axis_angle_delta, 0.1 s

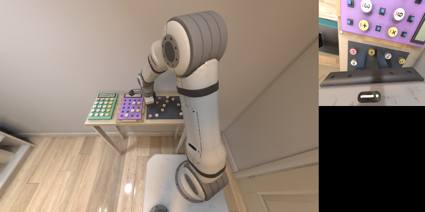R 452 235 39, 1 0 -100, 94 33 1, 28. Camera -1 152 628, 62 2 -79, 3 -100 0

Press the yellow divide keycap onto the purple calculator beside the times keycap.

position: 0.0 -0.1 -1.2
